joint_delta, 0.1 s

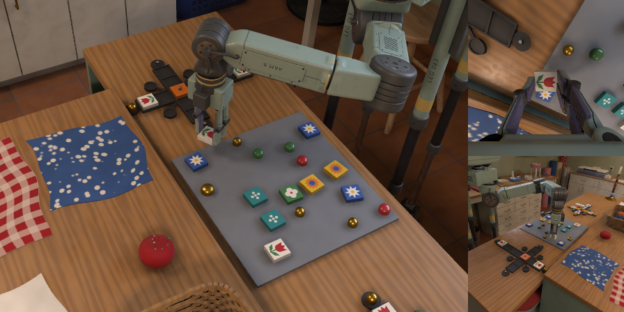R joints -41 104 81 98 75 97 106, 725 -84 71, 0 0 -100, -26 97 0, 39. Torso joints 553. Camera 1446 625 1054, -52 -45 -73, -70 72 5

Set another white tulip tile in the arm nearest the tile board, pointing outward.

R539495490539498498554491
